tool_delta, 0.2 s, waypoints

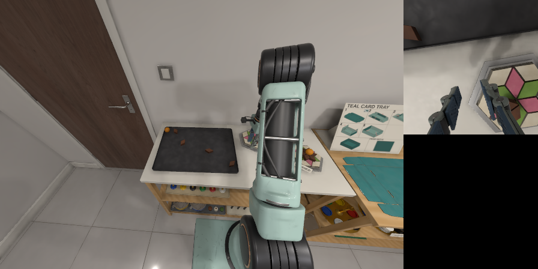R 301 626 521, 2 100 1, -8 0 100, 38. Base. Camera 714, 0 73 68, 100 0 0

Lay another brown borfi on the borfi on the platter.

R545469499501501497500 B500500500
